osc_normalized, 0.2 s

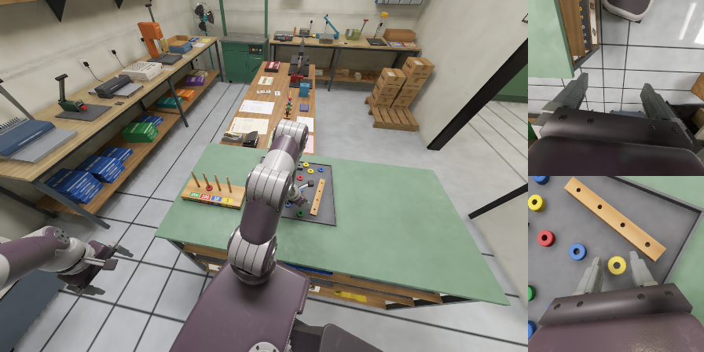R -3 -590 43, -36 -45 -82, -78 62 0, 48. L 434 13 212, 0 0 -100, -11 99 0, 94. Base. Head -65 50. Camera -26 -72 803, 27 -58 -77, -90 -43 0

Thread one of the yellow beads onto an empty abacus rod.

[0.000, -0.002, -0.072, 0.000, 0.000, 0.000, -0.03, 0.000, 0.000, 0.000, 0.000, 0.000, 0.000, -1.00, 0.000, 0.000, 0.000, 0.000, 0.000]
